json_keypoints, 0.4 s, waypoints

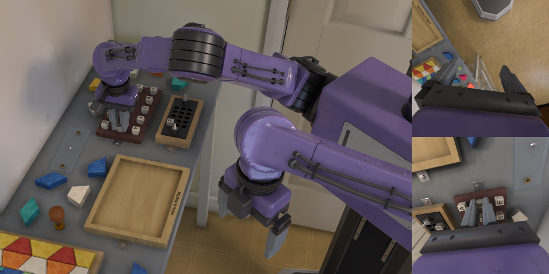R 302 -608 41, 0 0 -100, 58 -82 0, 16. L 419 -68 279, 0 0 -100, 0 100 0, 94. Camera 821 213 973, -50 -49 -71, -73 68 5
{"right": {"points": [302.7, -608.6, 161.1, 291.8, -593.6, 41.2, 312.6, -623.0, 41.0]}, "left": {"points": [418.6, -67.6, 399.4, 418.6, -10.7, 279.4, 418.8, -124.7, 279.4]}}

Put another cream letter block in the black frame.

{"right": {"points": [303.3, -608.4, 165.8, 296.9, -600.1, 45.9, 308.8, -616.8, 45.8]}, "left": {"points": [418.6, -67.3, 399.4, 418.1, -10.3, 279.4, 419.2, -124.3, 279.5]}}
